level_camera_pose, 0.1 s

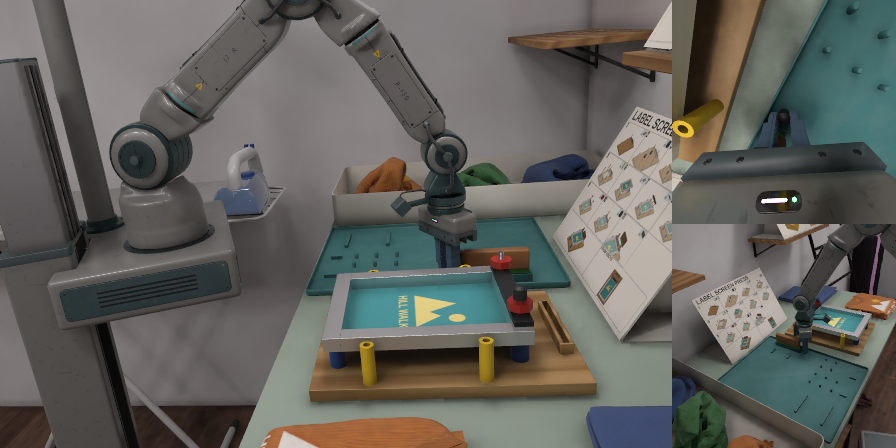R 161 430 946, 0 100 0, -43 0 90, 16. Base. Camera 1256, -3 32 95, 99 10 0
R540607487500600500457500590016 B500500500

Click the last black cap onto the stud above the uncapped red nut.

R540606486500600500457500590000
